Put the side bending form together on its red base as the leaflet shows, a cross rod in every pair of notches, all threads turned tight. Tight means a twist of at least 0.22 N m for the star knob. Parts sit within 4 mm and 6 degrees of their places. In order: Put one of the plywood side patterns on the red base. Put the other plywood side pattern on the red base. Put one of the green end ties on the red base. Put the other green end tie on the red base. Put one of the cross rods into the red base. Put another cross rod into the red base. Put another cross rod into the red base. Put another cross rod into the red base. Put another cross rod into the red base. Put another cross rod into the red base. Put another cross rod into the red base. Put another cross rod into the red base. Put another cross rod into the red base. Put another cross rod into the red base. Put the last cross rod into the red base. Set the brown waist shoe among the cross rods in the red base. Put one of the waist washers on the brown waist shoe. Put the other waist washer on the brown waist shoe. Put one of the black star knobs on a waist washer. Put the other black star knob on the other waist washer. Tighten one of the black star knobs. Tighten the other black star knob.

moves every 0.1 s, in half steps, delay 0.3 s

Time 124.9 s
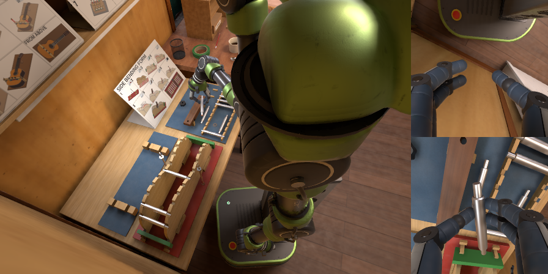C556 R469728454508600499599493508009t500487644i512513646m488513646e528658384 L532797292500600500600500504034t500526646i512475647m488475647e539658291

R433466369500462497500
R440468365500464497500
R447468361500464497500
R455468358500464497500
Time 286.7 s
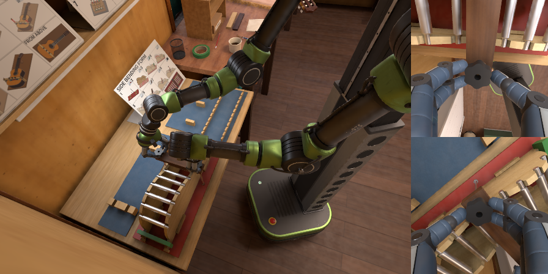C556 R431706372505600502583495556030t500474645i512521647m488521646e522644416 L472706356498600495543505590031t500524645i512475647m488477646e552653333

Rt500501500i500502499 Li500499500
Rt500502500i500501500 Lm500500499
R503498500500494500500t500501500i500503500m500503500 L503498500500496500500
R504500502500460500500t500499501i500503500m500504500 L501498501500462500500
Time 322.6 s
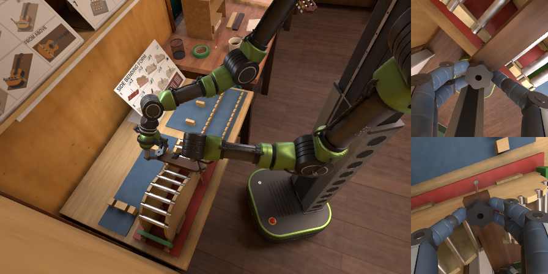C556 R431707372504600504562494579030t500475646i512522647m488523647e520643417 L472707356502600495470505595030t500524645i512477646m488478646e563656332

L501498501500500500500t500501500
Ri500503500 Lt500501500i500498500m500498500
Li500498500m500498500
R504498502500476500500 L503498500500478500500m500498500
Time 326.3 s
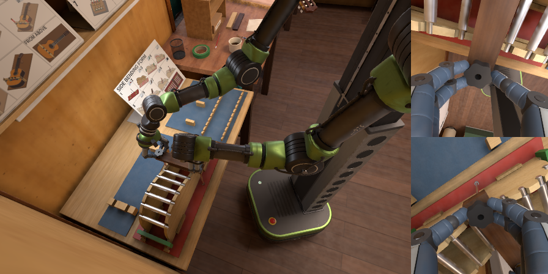C556 R430708373504600503579495560025t500478644i512518646m488523647e521644416 L473708356499600495528505596026t500522644i512477646m488481646e555654333

hold
Rt500522491i500485494m500477491 L500496503500500500500t500477490m500520492
R507496493501492499500t500511497i500493498m500488497 L500496503500492500500t500488496i500511497m500510497
R507496493501482499500t500499500i500499500m500500501 L499496501499484501500t500501500i500500501m500500501
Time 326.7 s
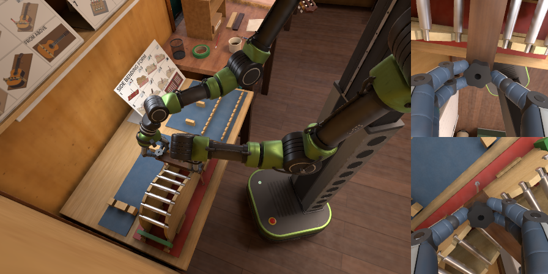C556 R430707373504600503583495556025t500478644i512518646m488523647e522644416 L473708356498600496533505594026t500522644i512477646m488481646e554654333

R507496493500474500500t500498500i500501500m500502500 L499496501499476501500t500502500i500499500m500499500
R507494493500472500500t500497500i500502500m500503500 L499496501499474501500t500503500i500498500m500498500
R504486496t500497500i500502499m500504499 L499488501500478500500t500503500i500497499m500497499
R504474499t500491500i500510499m500508499 L501474501t500509500i500491499m500489499
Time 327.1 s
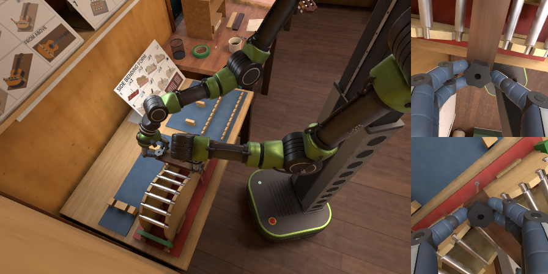C556 R430707372504600503578495562029t500476645i512521647m488524648e522644416 L472707356499600495527505596030t500523644i512476647m488479647e555654333

R510456502t500482501i500521499m500515500 L508454500t500517501i500483500m500479499
R517438504i500524499m500515500 L518438502t500517501i500484500m500480500
R534426507i500514500 L534424505m500487500
R546416509i500505500 L548418508m500496500
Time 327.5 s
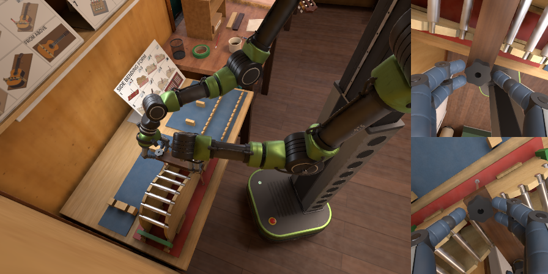C556 R431704372503600503573495568046t500467645i512530647m488532647e522644417 L472704356499600495518505598046t500532645i512468646m488469646e556654332

R556414511i500499500 L555414510
R556416508t500499500 L556418508t500501500
R548432508 L546432507
R535450506 L535450506
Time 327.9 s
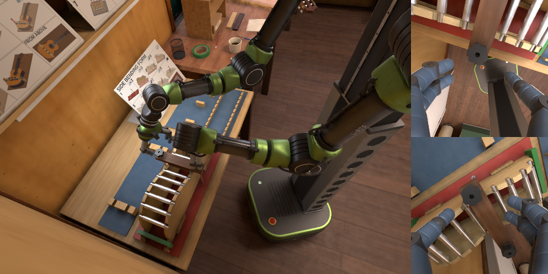C556 R437692373503600503573496568069t500457645i512544646m488542647e526647418 L478692357499600495517505598069t500543645i512457646m488457646e559655332

R521470505 L520470504
hold
L506494500500500500500
hold
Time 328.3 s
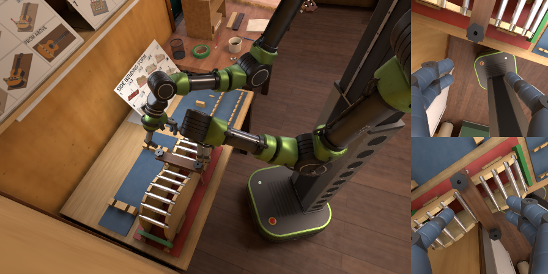C556 R443683374503600503573496568069t500456646i512543646m488543647e529649419 L484683358499600495517505598070t500544645i512457646m488457646e562656333

hold
R503498500500498500500
hold
hold
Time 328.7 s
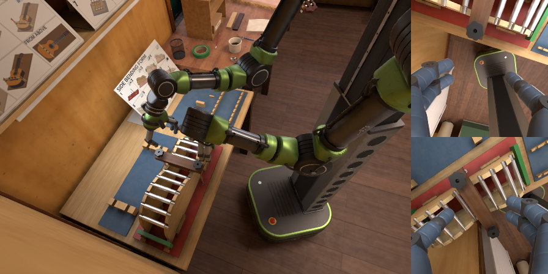C556 R443682374504600503573495568070t500456645i512543646m488543647e530649419 L484682358499600495517505598070t500544645i512457646m488457646e562656333

hold
hold
hold
hold
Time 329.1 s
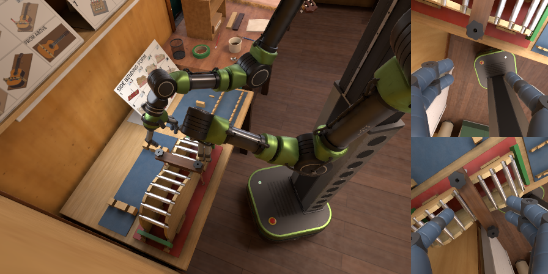C556 R443682374504600504572495569070t500456646i512543646m488543647e530649419 L485682358499600495517505598070t500544645i512457646m488457646e562656333

hold
hold
hold
hold
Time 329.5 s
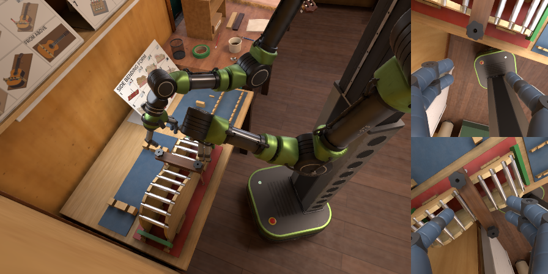C556 R443682374504600504572495569070t500456646i512543646m488543647e530649419 L484682358499600495517505598070t500544645i512457646m488457646e562656333

hold
hold
hold
hold
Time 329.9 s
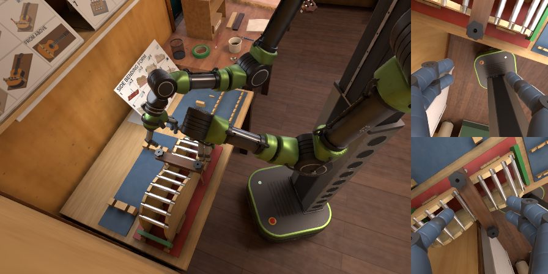C556 R443682374504600504572495569070t500456645i512543646m488543647e530649419 L485682358499600495517505598070t500544645i512457646m488457646e562656333

done
